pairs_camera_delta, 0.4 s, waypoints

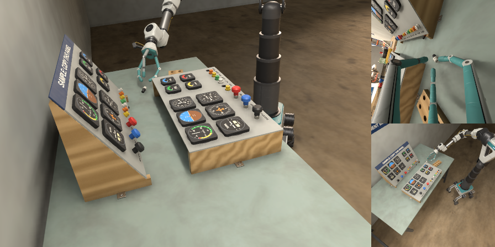R -195 -219 1409, -8 89 -44, 14 45 88, 33, tips 0 -23 199, 20 11 200, -20 11 199. Base. Camera 1392, -8 -85 -53

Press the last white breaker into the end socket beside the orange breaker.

position x=+0 y=+34 z=-9 rotation rx=+0.5 ry=+4.3 rz=+2.7 index index_x=+0 index_y=+0 index_z=+0 middle middle_x=+0 middle_y=-1 middle_z=+0 | base forward=+0 left=-1 turn_left=+0.0
